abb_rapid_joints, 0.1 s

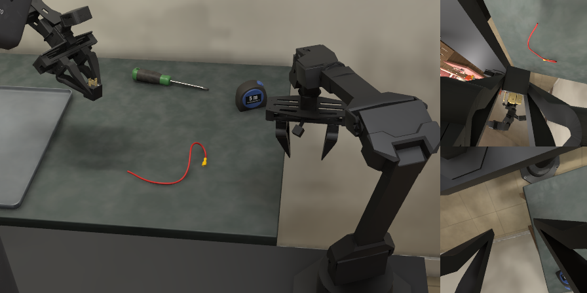R joints 22 -17 124 0 76 24, 290 -377 176, -3 -1 -100, 4 100 -1, 58. L joints 33 35 62 51 86 -83, 409 58 210, -43 -65 -63, 89 -42 -16, 27. Camera -730 -370 1054, 75 11 -65, 13 -99 -3
T_ROB_R: MoveAbsJ [21.9,-17.5,123.7,0.2,75.5,24.1], vmax, fine, tool0;
T_ROB_R: g_MoveTo 57.9;
T_ROB_L: MoveAbsJ [32.6,34.6,62.2,51.2,86.2,-83.4], vmax, fine, tool0;
T_ROB_L: g_MoveTo 27.0;

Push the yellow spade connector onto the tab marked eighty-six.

T_ROB_R: MoveAbsJ [23.1,-15.4,122.8,0.1,75.0,25.7], vmax, fine, tool0;
T_ROB_R: g_MoveTo 43.9;
T_ROB_L: g_MoveTo 23.0;
